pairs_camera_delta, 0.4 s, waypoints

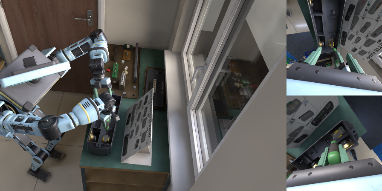R -217 162 1493, -11 66 74, -52 60 -61, 29. L -238 12 1521, 12 91 40, 94 2 -33, 80. Base. Camera 1461, 13 -65 -75

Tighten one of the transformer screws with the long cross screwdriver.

R: position x=-3 y=+0 z=+4 rotation rx=-6.7 ry=+34.8 rz=+39.1 grip=-29 | L: position x=+0 y=-1 z=+0 | base forward=+0 left=+0 turn_left=+0.0
